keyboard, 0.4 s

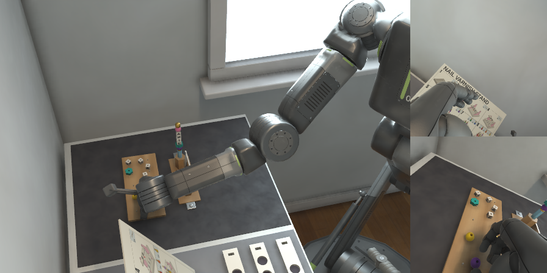R -168 1074 804, -17 98 0, -2 0 100, 14, tips 17 26 107, 17 67 108, 6 44 74, -10 40 66, -22 39 60. L 226 702 391, -64 17 75, 76 -1 65, 96, tips 15 12 123, 21 -106 124, 4 -106 125, -13 -107 122, -28 -104 102. Base. Camera 1088, 0 71 71, 100 0 0

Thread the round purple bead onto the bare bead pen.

R> a1 f6 s1
